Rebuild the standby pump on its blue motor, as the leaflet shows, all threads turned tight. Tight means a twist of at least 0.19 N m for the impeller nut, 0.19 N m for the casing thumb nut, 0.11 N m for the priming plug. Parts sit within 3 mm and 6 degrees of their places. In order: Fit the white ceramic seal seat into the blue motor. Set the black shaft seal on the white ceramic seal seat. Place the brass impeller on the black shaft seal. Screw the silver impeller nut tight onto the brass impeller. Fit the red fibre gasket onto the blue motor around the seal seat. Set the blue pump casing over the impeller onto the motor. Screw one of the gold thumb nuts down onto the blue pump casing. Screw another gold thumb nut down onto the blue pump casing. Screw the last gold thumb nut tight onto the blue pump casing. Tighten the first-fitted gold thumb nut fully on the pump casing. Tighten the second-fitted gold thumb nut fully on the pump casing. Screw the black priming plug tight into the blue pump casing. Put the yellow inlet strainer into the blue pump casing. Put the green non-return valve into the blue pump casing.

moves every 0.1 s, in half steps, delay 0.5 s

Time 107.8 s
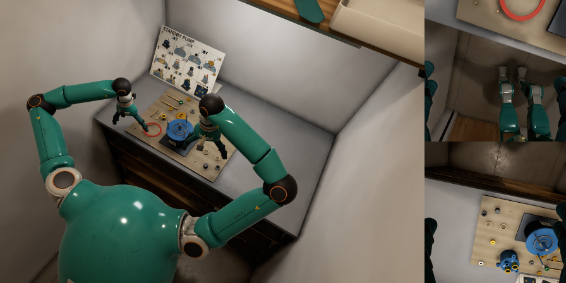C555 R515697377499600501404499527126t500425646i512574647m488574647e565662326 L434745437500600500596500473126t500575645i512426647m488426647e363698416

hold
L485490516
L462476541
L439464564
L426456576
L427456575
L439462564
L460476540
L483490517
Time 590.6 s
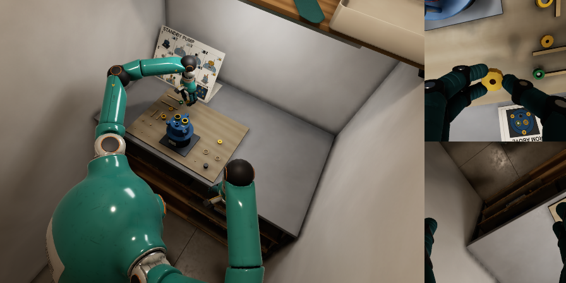C555 R532697323500600501451499587126t500425646i512574647m488574647e532662253 L496744477501600501423500564014t500515645i512484646m488484646e422695462

hold
hold
L502504501
L503510503
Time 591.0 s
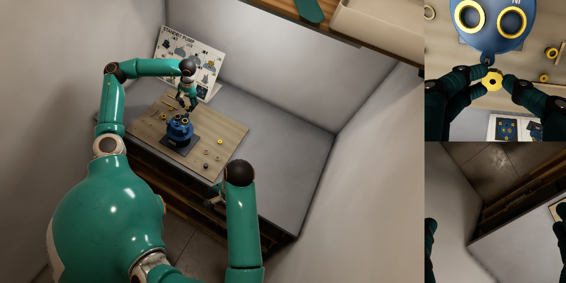C555 R532697323500600501451499587126t500425646i512574647m488574647e532662253 L496737459500600501408500540014t500515645i512484646m488484646e422692461

L503512503
L502512501
L500514500
L500516500
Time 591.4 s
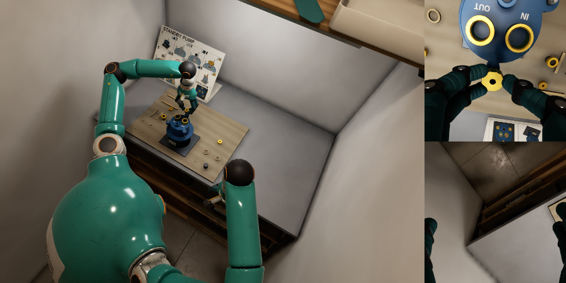C555 R532697323500600501451499587126t500425646i512574647m488574647e532662253 L496737459500600500408500540014t500515645i512484646m488484646e422693461

hold
hold
L502502501
hold
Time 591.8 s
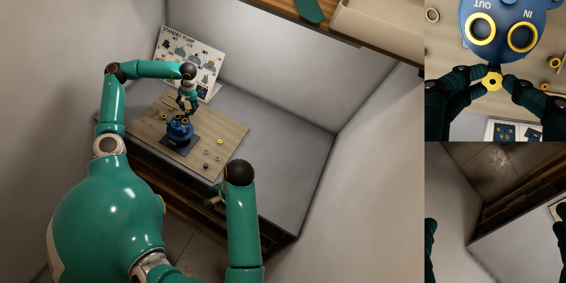C555 R532697323500600501451499587126t500425646i512574647m488574647e532662253 L497739459500600500408500540014t500515645i512484646m488484646e422693461

L502502501500508500500
L502502501500548500500
L503502500500592500500
L504502501502616501500
L504502501502622501500
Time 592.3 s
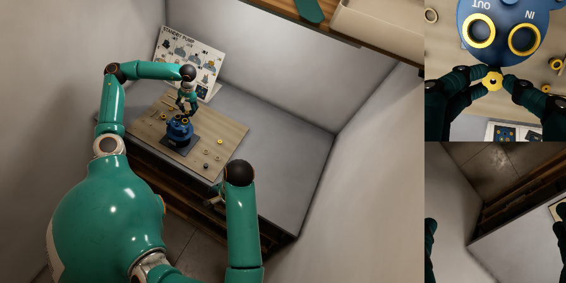C555 R532697323500600501451499587126t500425646i512574647m488574647e532662253 L496741459500600500408500540014t500516645i512485646m488485646e422693461

L503502500500622500500e503498500
L503502500500620500500
L503502500500620500500
L503502500500620500500
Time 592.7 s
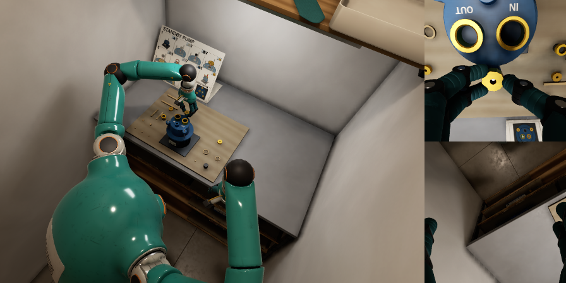C555 R532697323500600501451499587126t500425646i512574647m488574647e532662253 L497741459500600500435500576014t500516645i512485646m488485646e422694462

L503502500501620498500
L503502500501620498500
L501502498500620500500e500500500
L501502498500620500500
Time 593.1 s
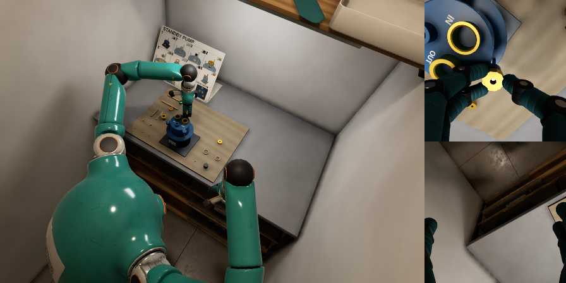C555 R532697323500600501451499587126t500425646i512574647m488574647e532662253 L497741459500600500518500598014t500516645i512485646m488485646e423695462

L501502498500622500500
L500502500500622500500
L500502500500620500500
L500502500501620498500e498496499
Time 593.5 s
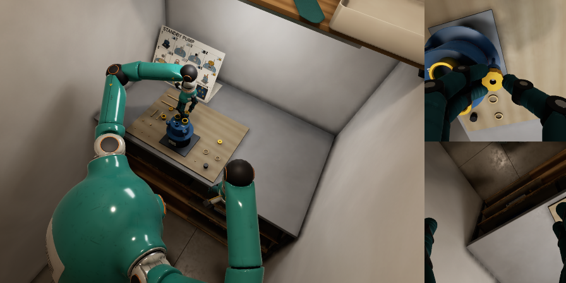C555 R532697323500600501451499587126t500425646i512574647m488574647e532662253 L497741459500600500587500548014t500516645i512485646m488485646e423695462

L500502500501620498500
L500502500500620500500
L500502500500620500500
L502502501500620500500
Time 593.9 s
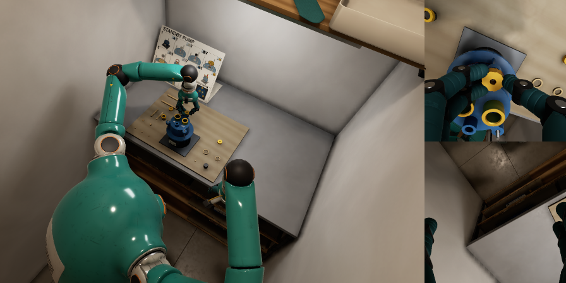C555 R532697323500600501451499587126t500425646i512574647m488574647e532662253 L497741458500600500592500462014t500516645i512485646m488485646e424697462

L500502503500620500500
L500502503500620500500e497502500
L500502503500620500500
L502502501500622500500
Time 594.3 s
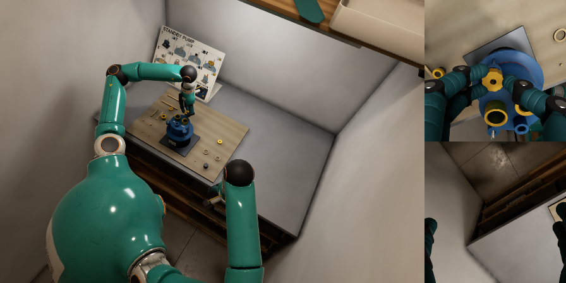C555 R532697323500600501451499587126t500425646i512574647m488574647e532662253 L497741458500600500529500404014t500516645i512485646m488485646e423697462

L502502501500622500500
L502502501500612500500e500500500
L502502501500572500500m500506498
hold
